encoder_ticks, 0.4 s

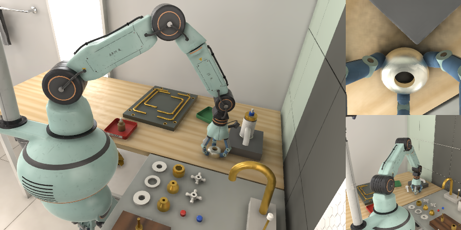R joints 65 52 93 11 33 95, 209 -493 15, 1 1 -100, -98 -18 -1, 52, tips 0 -33 146, 31 18 146, -29 17 146. Torso joints 301. Base. Camera -609 -526 696, 81 22 -54, 29 -96 4
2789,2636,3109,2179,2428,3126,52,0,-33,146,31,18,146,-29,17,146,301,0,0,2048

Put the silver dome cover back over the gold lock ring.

2792,2588,3115,2167,2470,3086,37,0,-18,141,12,7,139,-10,5,138,301,0,0,2048
